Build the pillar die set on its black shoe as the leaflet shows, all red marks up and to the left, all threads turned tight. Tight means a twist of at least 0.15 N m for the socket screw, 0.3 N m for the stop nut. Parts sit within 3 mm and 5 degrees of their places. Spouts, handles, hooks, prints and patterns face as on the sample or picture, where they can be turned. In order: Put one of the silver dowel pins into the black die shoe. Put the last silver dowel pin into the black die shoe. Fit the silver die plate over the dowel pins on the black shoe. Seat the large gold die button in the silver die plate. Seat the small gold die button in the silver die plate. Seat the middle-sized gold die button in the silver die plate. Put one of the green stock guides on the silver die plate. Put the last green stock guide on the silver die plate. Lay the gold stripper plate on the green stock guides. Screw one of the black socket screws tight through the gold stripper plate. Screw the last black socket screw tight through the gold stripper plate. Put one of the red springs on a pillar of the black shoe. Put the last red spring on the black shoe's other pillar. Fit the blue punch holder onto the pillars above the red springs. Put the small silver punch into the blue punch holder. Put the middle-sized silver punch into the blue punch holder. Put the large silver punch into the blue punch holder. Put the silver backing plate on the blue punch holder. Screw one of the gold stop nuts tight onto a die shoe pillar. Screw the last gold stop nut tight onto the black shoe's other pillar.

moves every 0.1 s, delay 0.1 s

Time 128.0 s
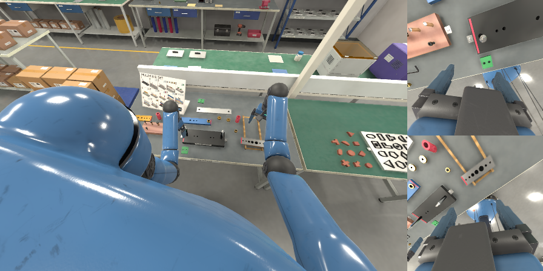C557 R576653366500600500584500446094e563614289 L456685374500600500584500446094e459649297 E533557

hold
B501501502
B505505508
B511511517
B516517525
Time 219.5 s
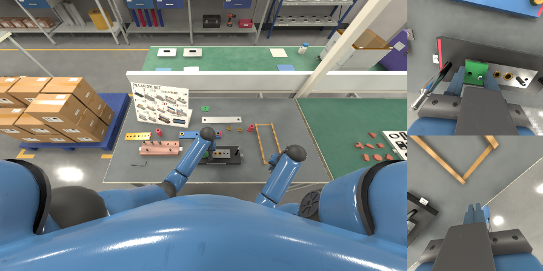C560 R594690307500600501582500443005e550652243 L504700334500600501600500500047e459648268 E500560

hold
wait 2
L500502500
L500501500501500500514
L500500500
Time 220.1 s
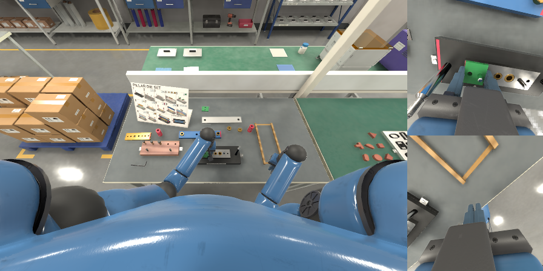C560 R594690307500600501582500443005e550652243 L504700334500600500600500500047e459648268 E500560

hold
hold
hold
hold
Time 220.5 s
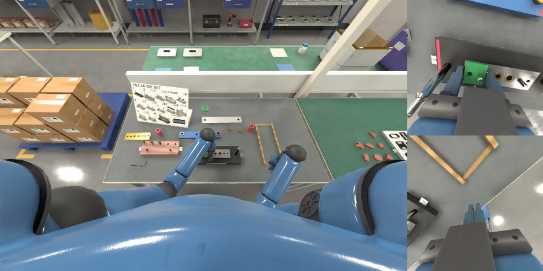C560 R594690307500600501582500443005e550652243 L503701334500600501600500500061e459648267 E500560

hold
hold
L500493500
L500485500
L500479500
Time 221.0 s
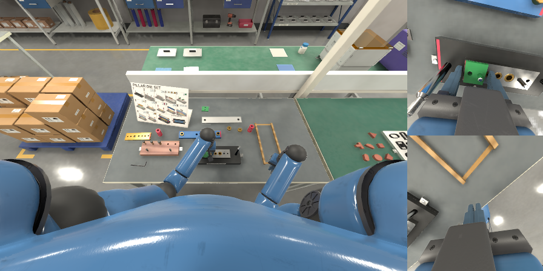C560 R594690307500600501582500443005e550652243 L503699334500600501600500500061e459648267 E500560

L500476501
L504479504501501499500
L508483508502502498500
L510479516504503497500
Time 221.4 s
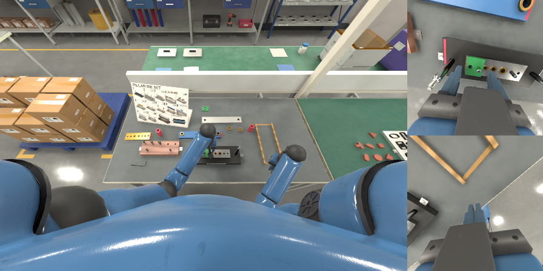C560 R594690307500600501582500443005e550652243 L504690335501600502600499499061e460648269 E500560

L508473523505504497500
L498475525505502497500
L486481524504500498500
L470488522503498499500
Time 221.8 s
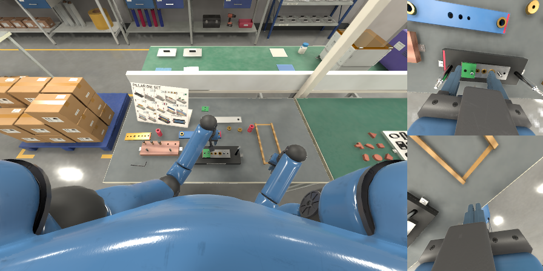C560 R594690307500600501582501443005e550652243 L506680344505599509600495495061e462646274 E500560

L457494520502496500500
L449501514500494501500
L445506508499492501500
L444511501498491502500
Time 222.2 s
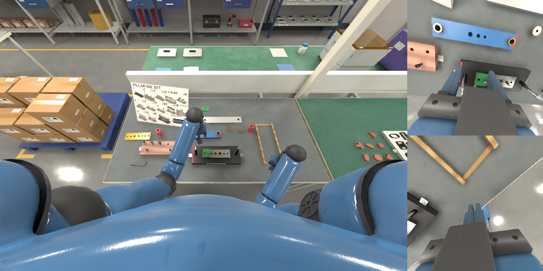C560 R594690307500600501582501443005e550652243 L489677352505599512600495501061e457646276 E500560

L445513495497491502500
L446515489496491502500
L447516485495491502500
L453516482495491501500
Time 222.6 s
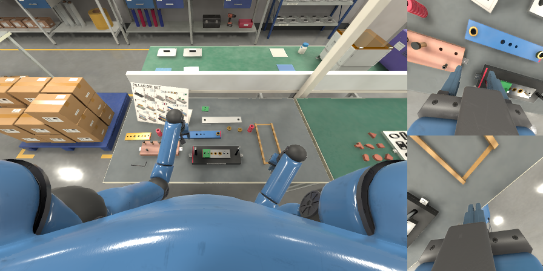C560 R594690307500600501582501443005e550652243 L461683350502600506599497516061e448649270 E500560

L460515481496492501500
L472511485497494501500
L483507490498496501500
L493503495
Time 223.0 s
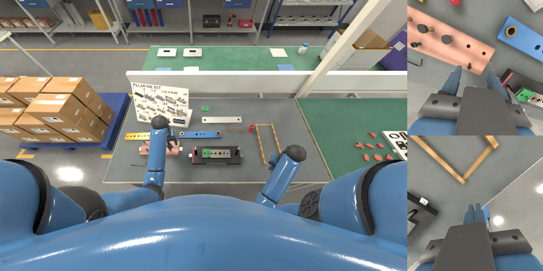C560 R594690307500600501582500443005e550652243 L447689343501600501597499526061e446650265 E500560

hold
hold
L500500500
hold
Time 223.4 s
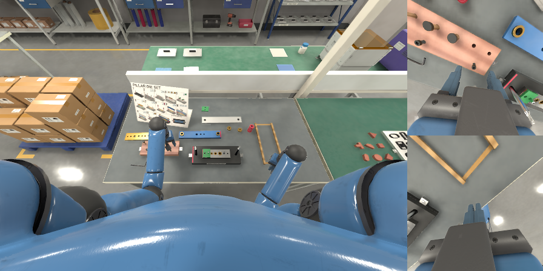C560 R594690307500600501582500443005e550652243 L445690342500600501596500528061e445650264 E500560

B500500497
B502499490
B505498479
B507496468
L501500501499500500500 B509495458
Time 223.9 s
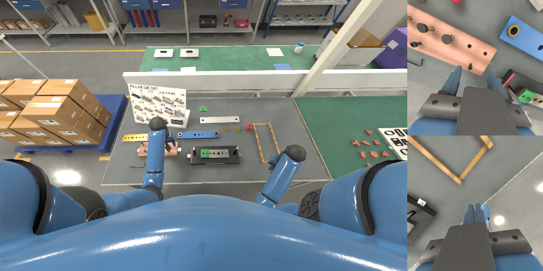C560 R595690307500600501582500443005e551652244 L445690342500600501596500528061e446650265 E500560

B511495449
B513494441
B514493435
B514492430
